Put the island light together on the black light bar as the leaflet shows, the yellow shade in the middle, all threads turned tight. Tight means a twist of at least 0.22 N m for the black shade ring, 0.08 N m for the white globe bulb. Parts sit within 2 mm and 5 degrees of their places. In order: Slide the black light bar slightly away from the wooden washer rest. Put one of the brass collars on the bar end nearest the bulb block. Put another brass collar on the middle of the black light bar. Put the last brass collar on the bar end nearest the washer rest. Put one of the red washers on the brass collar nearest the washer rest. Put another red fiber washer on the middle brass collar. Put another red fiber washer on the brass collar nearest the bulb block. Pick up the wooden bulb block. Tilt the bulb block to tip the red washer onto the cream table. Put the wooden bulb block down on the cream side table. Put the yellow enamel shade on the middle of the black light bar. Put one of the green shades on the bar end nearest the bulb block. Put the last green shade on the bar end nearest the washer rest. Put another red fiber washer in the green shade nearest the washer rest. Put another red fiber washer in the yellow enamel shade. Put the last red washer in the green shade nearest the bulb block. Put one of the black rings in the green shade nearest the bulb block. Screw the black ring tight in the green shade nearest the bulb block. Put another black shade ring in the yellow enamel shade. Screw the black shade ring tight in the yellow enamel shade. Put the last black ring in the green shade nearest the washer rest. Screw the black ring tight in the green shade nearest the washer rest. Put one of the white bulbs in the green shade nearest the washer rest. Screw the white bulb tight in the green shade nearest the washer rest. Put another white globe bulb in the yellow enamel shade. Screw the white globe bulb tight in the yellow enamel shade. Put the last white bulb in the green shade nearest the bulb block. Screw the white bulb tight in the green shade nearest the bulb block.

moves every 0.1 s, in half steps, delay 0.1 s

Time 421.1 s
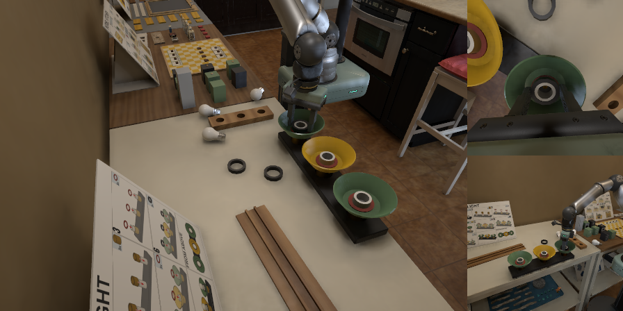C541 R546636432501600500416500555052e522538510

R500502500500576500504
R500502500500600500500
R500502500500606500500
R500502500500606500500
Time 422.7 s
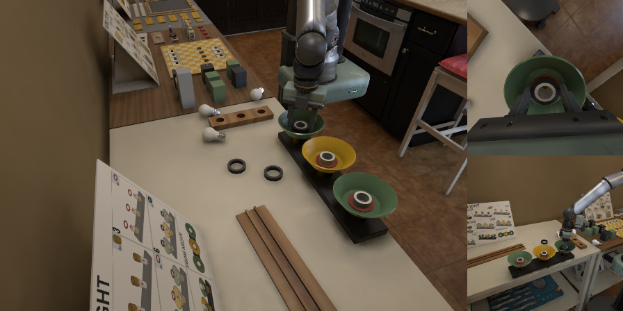C541 R546636432500600499582500443052e555522504

R500502500501606498500
R500502500499606498500
R500502500499606498500
R500502500499606498500
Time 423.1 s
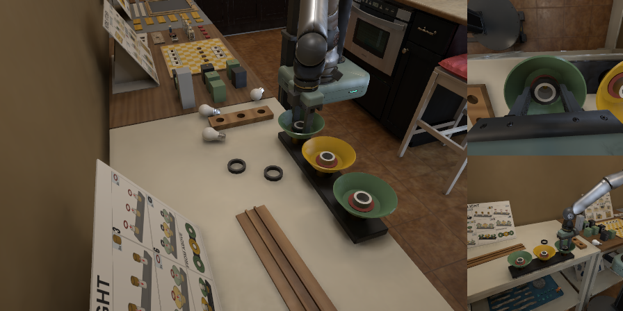C541 R546636432500600500514500401052e560521502

R500502500499604498500e513498496
R500502500500604500500
R500502500500606500500
R500502500500606500500
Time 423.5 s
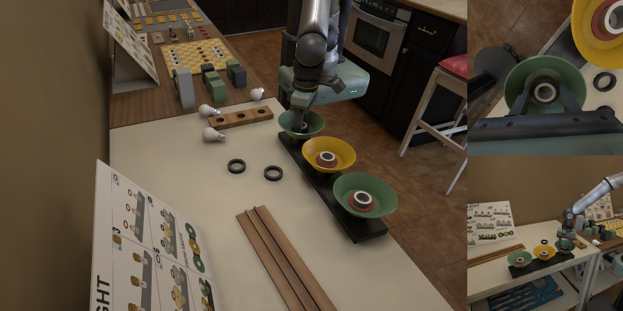C541 R546636432500600500438500422052e564521501

R500502500500606500500e513500496
R500502500500606500500
R500502500499604498500
R500502500499574498500
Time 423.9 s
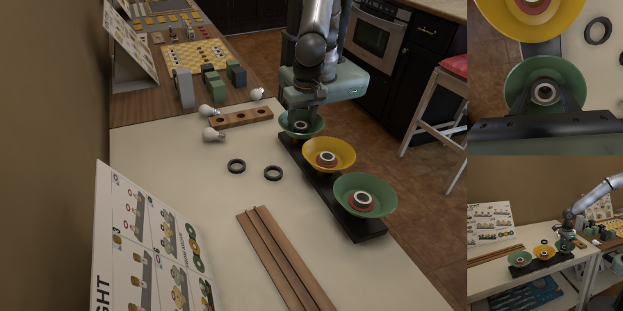C541 R546636432500600500400500492052e568521499

R500502500500530500500
hold
hold
R500500500500498500510
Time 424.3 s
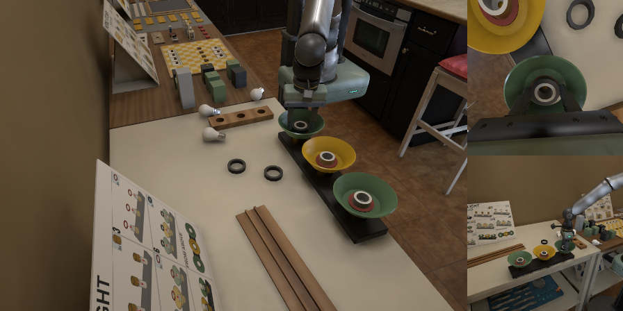C541 R546636432500600500400500506052e569521499

R500500500500498500508
hold
R500500500500466500500
R500500500500422500500
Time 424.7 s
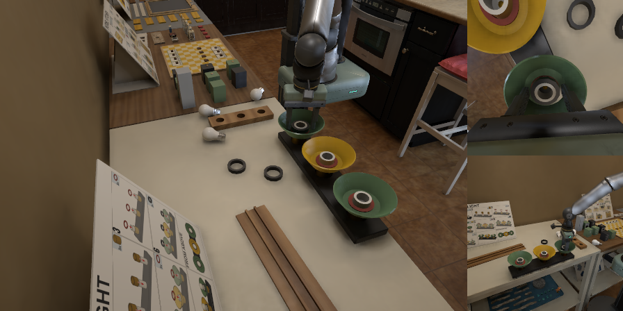C541 R546636432500600500400500495060e568521499

R500500500500400500500
R500500500500394500500e475500508
R501500502500394500500
R501500502500394500500
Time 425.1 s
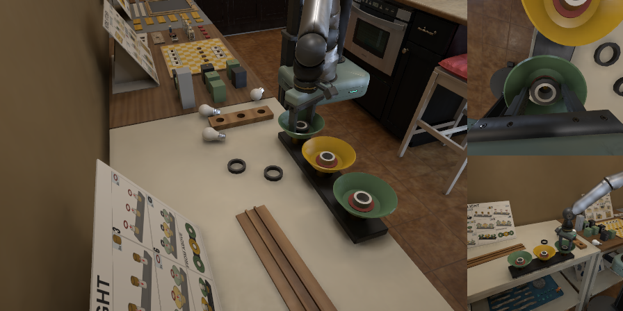C541 R546636432500600500434500425060e564521501

R502500499500394500500
R498502501500396500500
R498500501500396500500
R500500500500394500500e473504508
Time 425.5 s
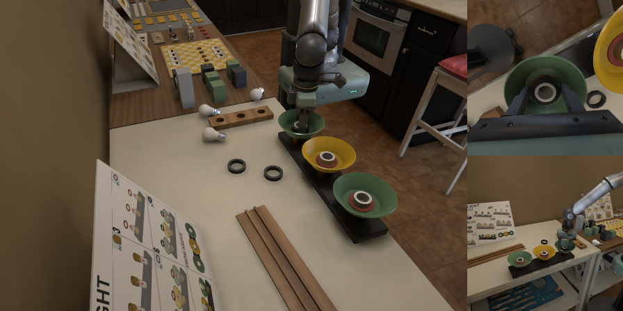C541 R546636432500600500510500400060e560521502

R500500500500394500500
R498500501500394500500
R500500500500394500500
R500500500500394500500
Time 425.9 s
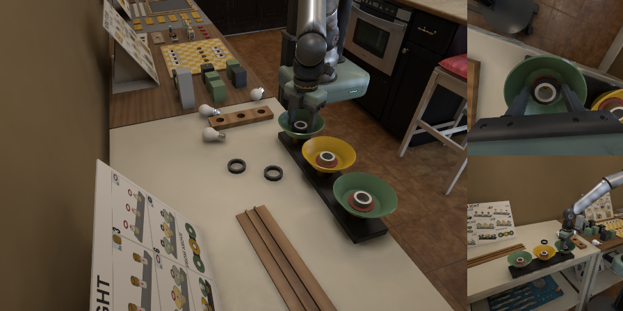C541 R546636432500600500580500440060e555522504

R500500500500396500500e469506507
R500502500500396500500
R498502501500394500500
R502500499500394500500
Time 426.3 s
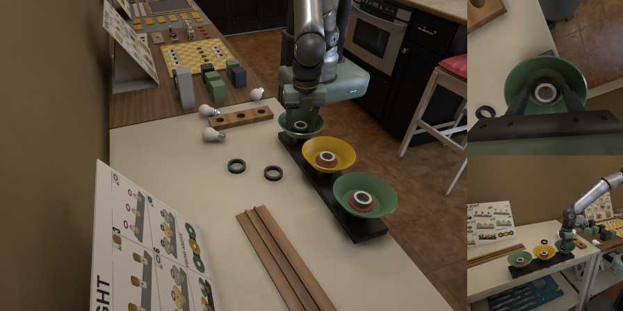C541 R546636432500600500598500518060e549524505

R499500498500394500500e465512509
R499500498500394500500
R500500500500396500500
R500500500498396501500e459518510
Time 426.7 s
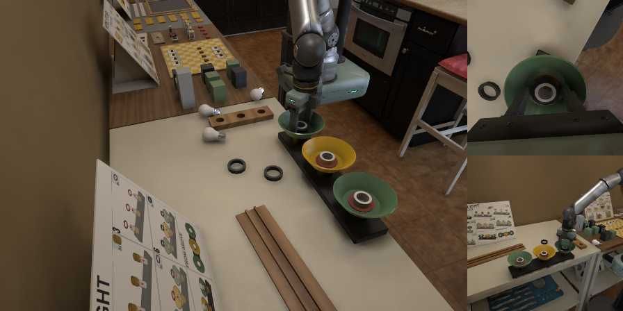C541 R546636432501600500554500584060e541527507

R500500500498394501500
R500500500500394500500
R502500499500394500500
R500500500500394500500e450530507
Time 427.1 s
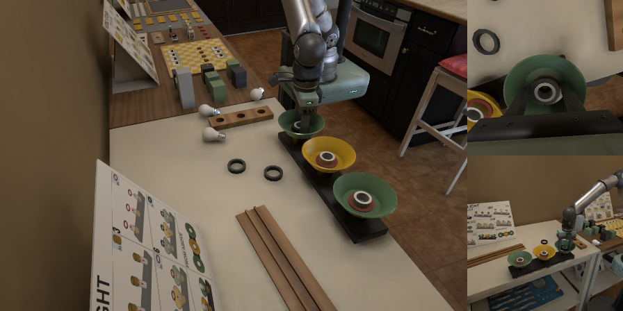C541 R546636432501600500475500597060e531531509

R500500500500394500500
R500502500500396500500
R500502500500428500500
R500500500500472500500
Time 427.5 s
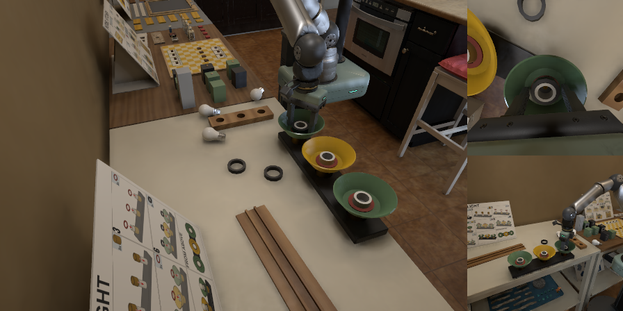C541 R546636432501600500417500556060e522538510

hold
hold
hold
hold
R500500500500500500488
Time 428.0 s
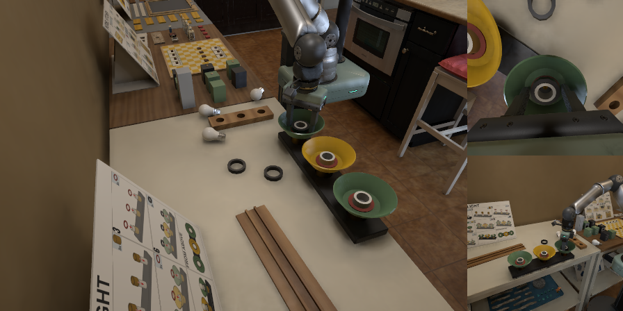C541 R546636432501600500416500555060e522538510

hold
R500500500500500500493
hold
R500500500500514500500
R500500500499556498500
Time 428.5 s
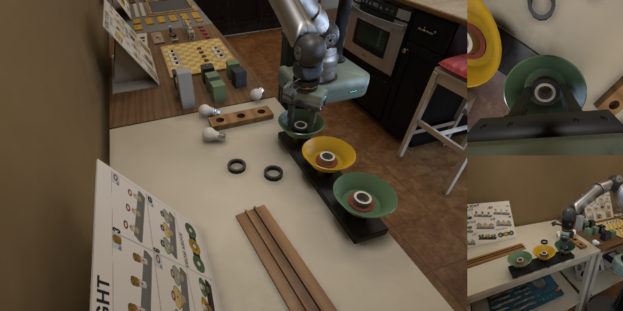C541 R546636432500600500417500556052e523538510

R500500500499594498500
R500500500500608500500e543470495
R500500500500610500500
R500500500500608500500
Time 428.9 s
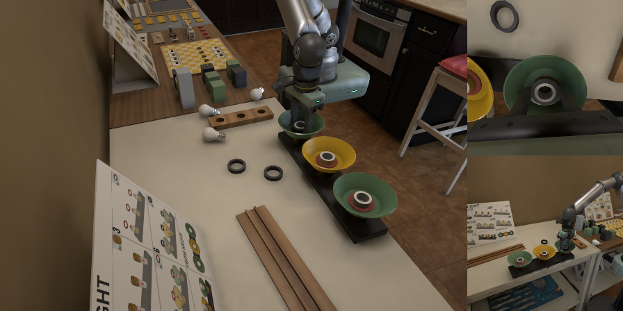C541 R546636432501600500473500596052e532531509

R500500500500608500500
R500502500500610500500
R500502500500610500500e536484493
R500502500500608500500
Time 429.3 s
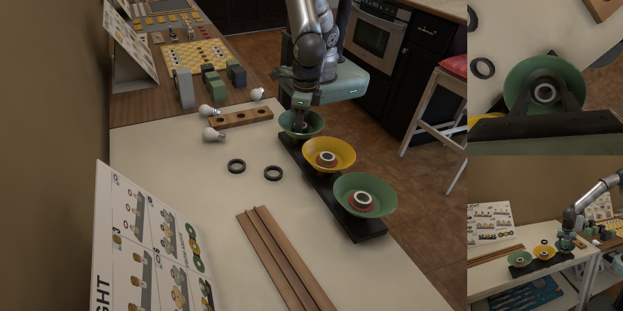C541 R546636432500600499555500584052e542526507

R500502500500608500500
R500502500502610499500
R500500500501610498500
R500500500499608498500e525494492
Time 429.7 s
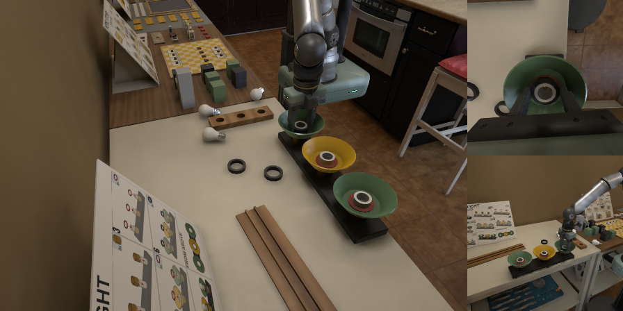C541 R546636432500600499599500514052e550523505

R500500500501608498500
R500502500501610498500
R500502500499610498500
R500500500499608498500
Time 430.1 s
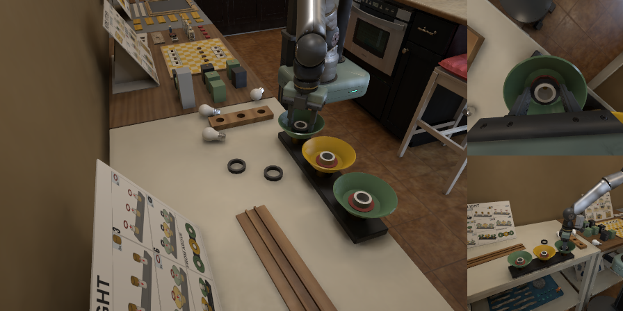C541 R546636432499600500576500435052e557522503

R500500500499608498500e515498495
R500500500499610498500
R500500500499610498500
R500500500499610498500
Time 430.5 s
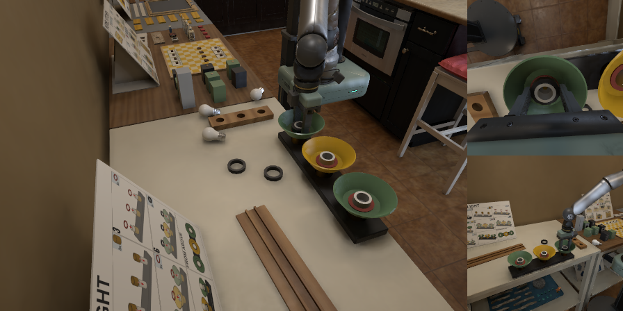C541 R546637432500600500501500400052e561521501

R500500500499600498500
R500500500499568498500
R500500500499540498500
R500500500500530500500
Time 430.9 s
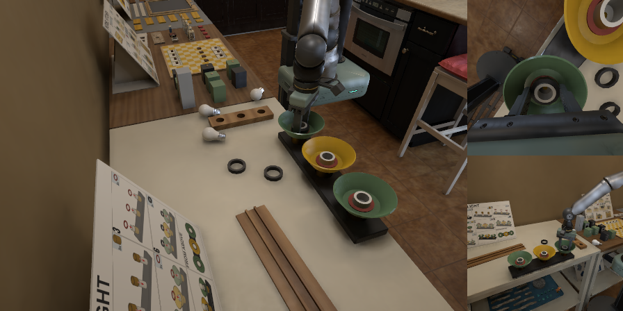C541 R546637432500600500442500419052e564521500

R500500500500528500500
R500500500500520500500e497500503
R500500500500512500500
R500500500500512500500
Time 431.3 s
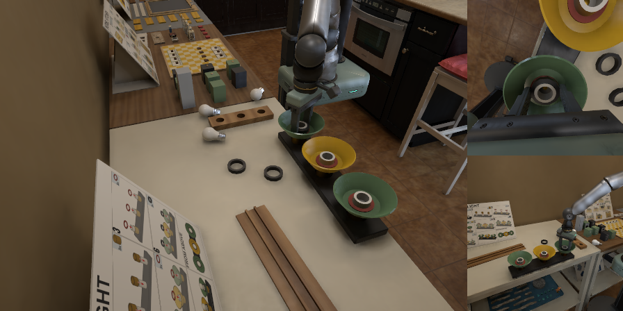C541 R546637432500600500429500430052e564521500

R500500500500498500500
hold
hold
hold
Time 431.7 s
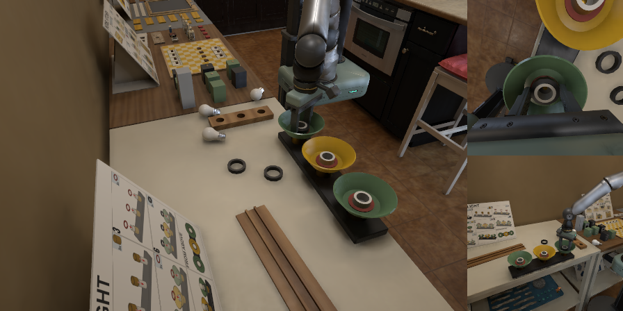C541 R546637432500600500428500430052e564521500

hold
R500500500500506500500
R500500500500512500500
R500500500500516500500
R500500500500500500500
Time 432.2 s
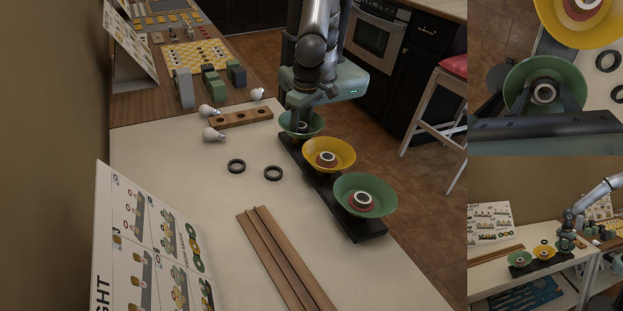C541 R546637432500600500425500434052e565521500

hold
hold
hold
hold
R500500500500498500510
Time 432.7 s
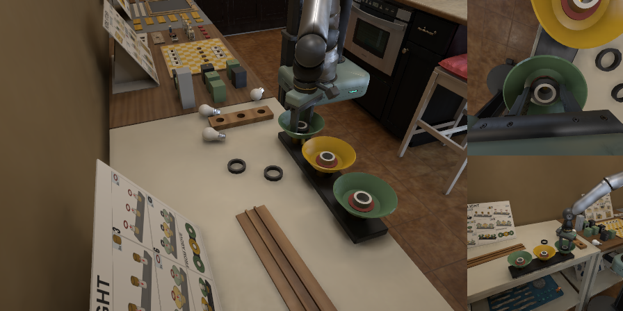C541 R546637432500600500425500433052e565521500

R500500500500498500508
hold
R498482499
R495456497500498500500
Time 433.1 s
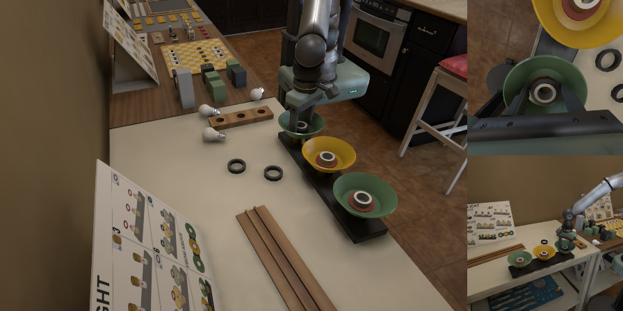C541 R546636432500600500426500433060e565521501

R481434491500476500500
R463424482500444500500
R439440471500424500500
R421470461500418500504
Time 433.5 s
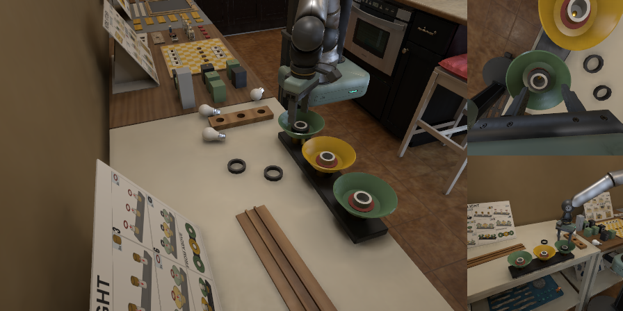C541 R540621429500600500448500414060e563520504

R404500454500416500500
R394516449500414500500e421546453
R390526448500414500500e412558452
R390534448500416500500e415566455
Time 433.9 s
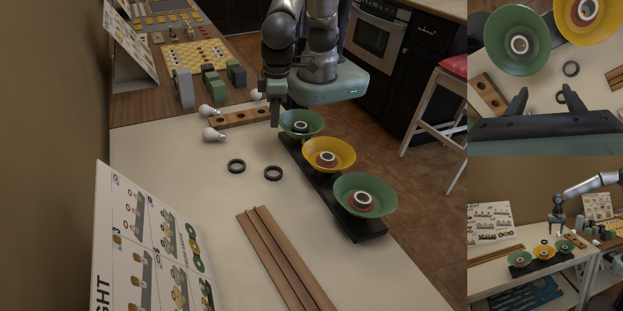C541 R518622418500600500512500401064e547530494

R409548455498420501500
R431566467498426501500
R458568479499442502500
R483560491499462502500
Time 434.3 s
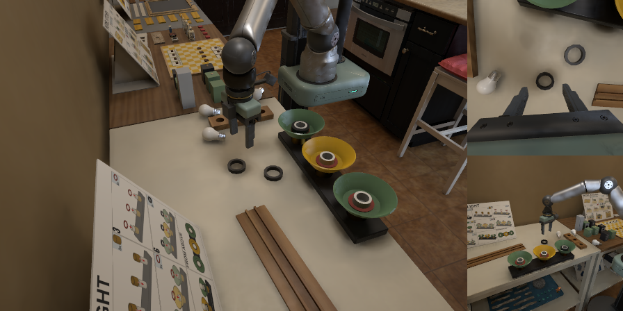C541 R499634410501600500565500424064e533544486

R497538497500480500500
hold
hold
R502498499499500502500
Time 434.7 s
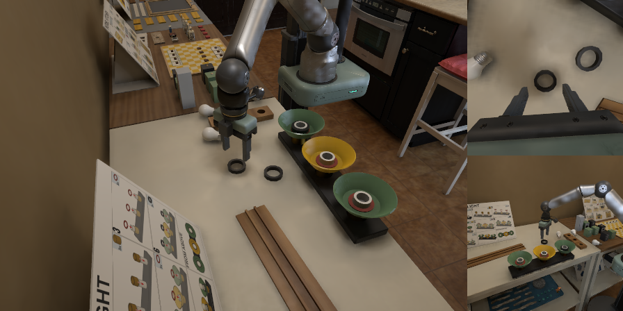C541 R498640409501600500574500433064e531546485

R500500500
R500500500500500500500
hold
hold
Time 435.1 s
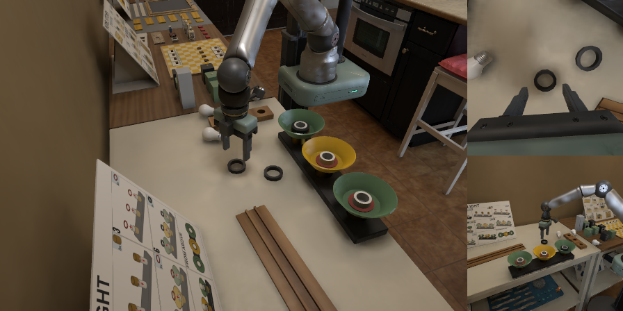C541 R498640409500600500574500433064e531546485

R500514500500502500500
R500532500500506500500
R500544500500508500500
R500546500500508500500
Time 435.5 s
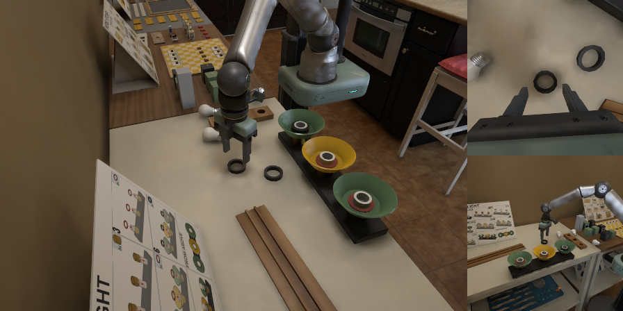C541 R498645409500600500572500431064e531548484

R500540500
R500528500500502500500
R500516500
hold
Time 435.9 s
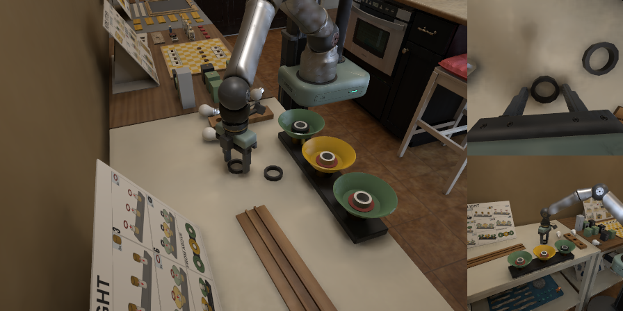C541 R498653409500600500570500429064e530551482

hold
R500498500500500500484
hold
hold
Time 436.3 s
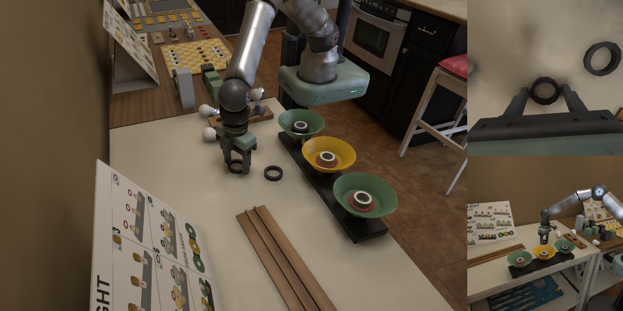C541 R498653409500600500570500429052e530551482

hold
hold
R500500500500500500493
R500500500500500500504
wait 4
R500474500500492500500e495492512
R506446500500480500500
R518424497500456500500
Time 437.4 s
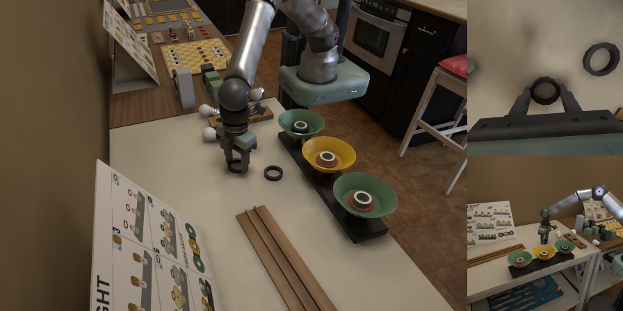C541 R498649409500600500573500432052e530548484

R535416491500432500500
R551424491500422500500
R565440486500416500500
R580460482502414499500
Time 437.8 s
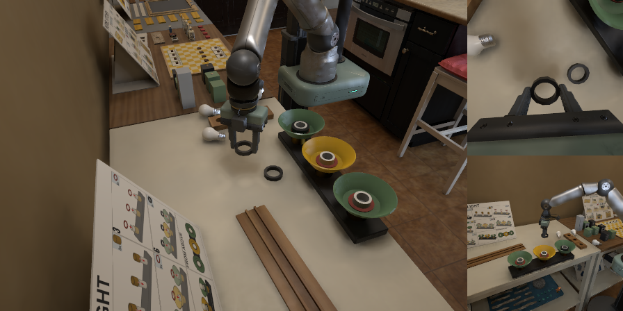C541 R507632407500600500598500478052e534541489

R590472481502416499500e513490502
R598480478500416500500
R602486479500416500500
R608486477500416500500
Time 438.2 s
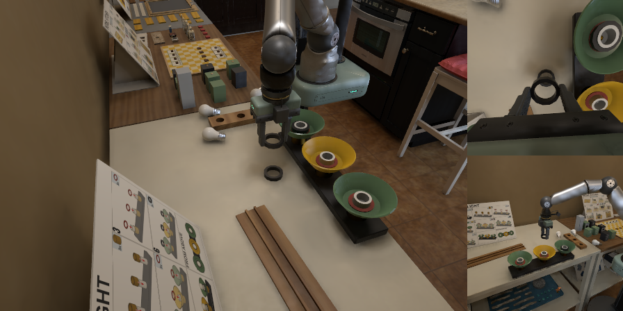C541 R528626403500600500590500543052e538539488

R608488477500416500500
R604498479499418498500
R592512480502422499500e504518474
R559530488500440500500
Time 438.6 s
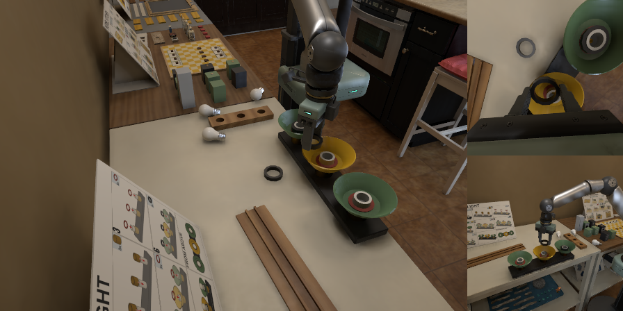C541 R551624398500600500546500589052e541541483

R525540494499462498500
R508526500499480498500
R502508499
hold
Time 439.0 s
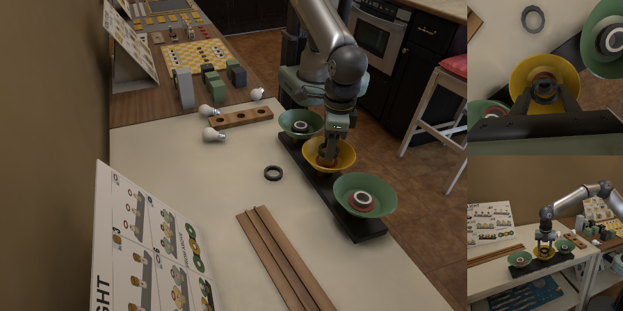C541 R557631397500600500522500598052e540543481

hold
R500502500
R499506498
R498510499
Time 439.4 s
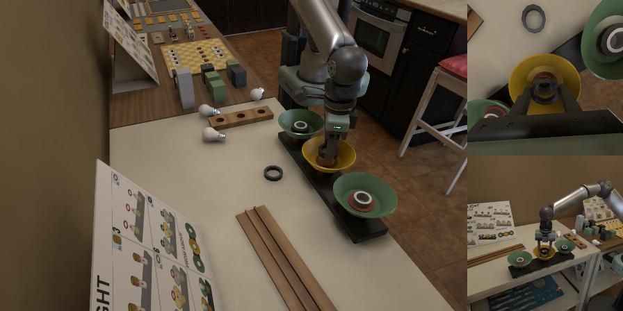C541 R557631396500600500522500598052e540544481

R498510499
R500508500
R500508500
R500510500
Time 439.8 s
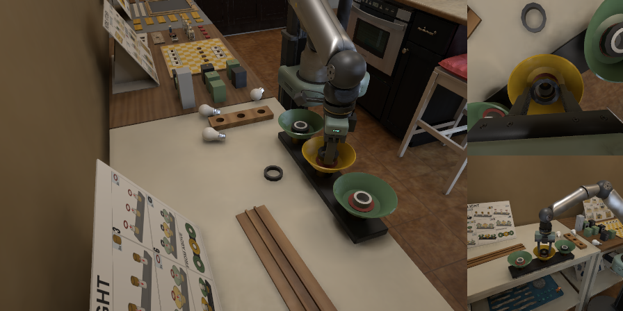C541 R557633396500600500522500598052e539544480

R500510500
R500510500
R498508501
hold
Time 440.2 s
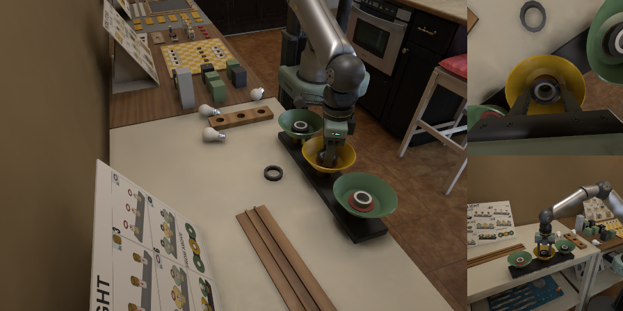C541 R557635396500600500522500598052e539545479

hold
R499504498501544502500
R499504498501590502500
R499504498500604500500e529488498
R499504498500606500500
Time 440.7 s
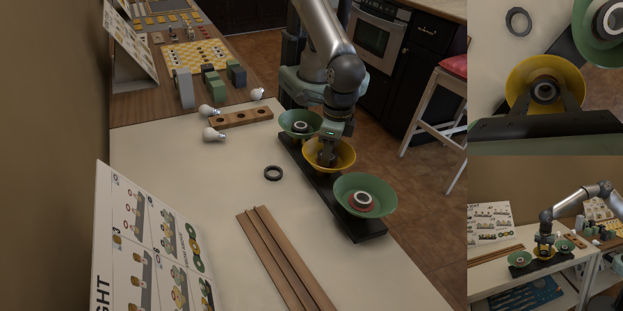C541 R557635396500600500561500579052e544542479

R499504498500606500500
R499504498500606500500
R499504498500606500500e525490494
R499504498500606500500
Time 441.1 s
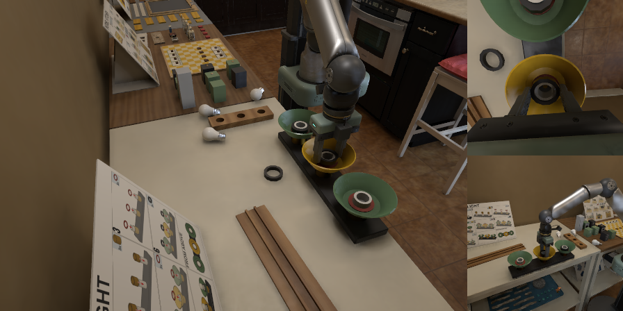C541 R557635396500600500599500510052e551539479

R498504499500606500500
R498504499500604500500
R498504499500606500500
R498504499502606499500e524498495
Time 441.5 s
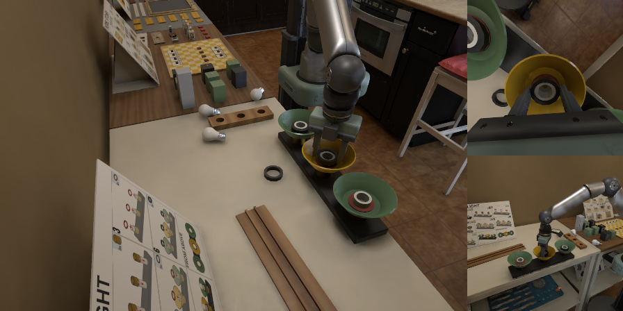C541 R557635396500600500576500435052e558537478

R498504499500606500500
R498504499500606500500
R498504499500606500500
R498504499500606500500
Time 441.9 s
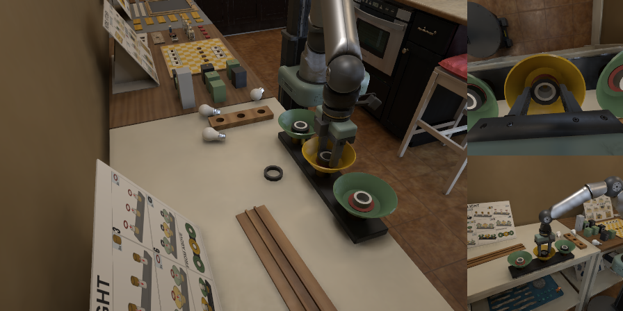C541 R557635396501600500506500400052e564536477

R498504499500606500500e522498495
R498502499500606500500
R498502499500606500500
R498502499500606500500
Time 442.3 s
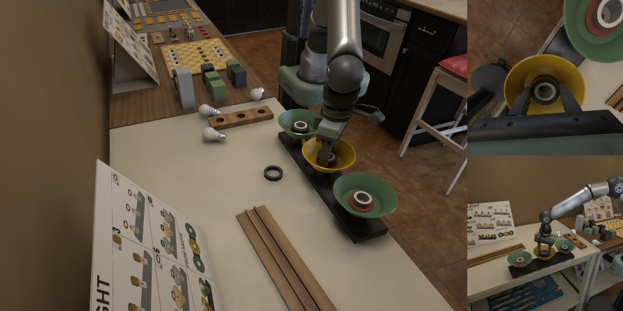C541 R557635396500600500432500427052e570536476

R498502501500604500500
R498502501500598500500
R498502501500560500500
R498502501500522500500
